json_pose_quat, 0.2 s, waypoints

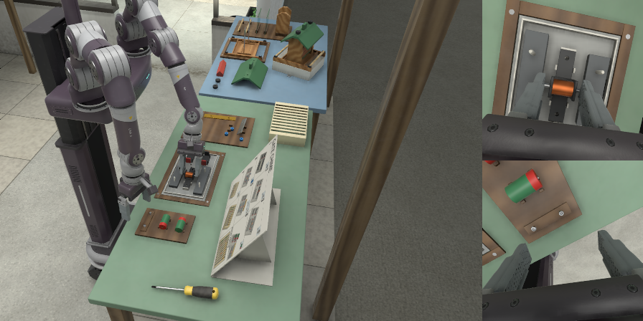R 257 -398 90, -4 -7 -100, -31 -95 8, 94. L 369 -153 49, 0 -39 -92, -100 0 0, 48. Base. Camera 701 -1195 1074, -10 74 -66, 98 17 5
{"right": {"position": [0.257, -0.398, 0.090], "rotation": [0.036, 0.987, -0.158, -0.015], "gripper": 0.094}, "left": {"position": [0.369, -0.153, 0.049], "rotation": [0.140, 0.694, -0.692, 0.143], "gripper": 0.048}, "base": [0.000, 0.000, 0.000]}

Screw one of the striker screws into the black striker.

{"right": {"position": [0.276, -0.375, 0.081], "rotation": [0.013, 1.000, 0.007, -0.001]}, "left": {"position": [0.368, -0.153, 0.049]}}
